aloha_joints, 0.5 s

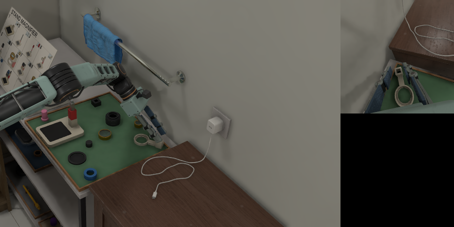R joints 5 76 37 54 93 -69 109, 765 -47 809, 31 -59 -74, -88 -48 1, 38. Torso joints 328. Base. Camera -187 -983 1933, 58 54 -61, 73 -68 9
[0.092, 1.323, 0.638, 0.941, 1.625, -1.204, 1.908, 0.27, 0.328, 0.000, 0.000, 0.000]

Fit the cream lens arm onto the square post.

[0.083, 1.369, 0.625, 0.914, 1.613, -1.184, 1.928, 0.28, 0.328, 0.000, 0.000, 0.000]
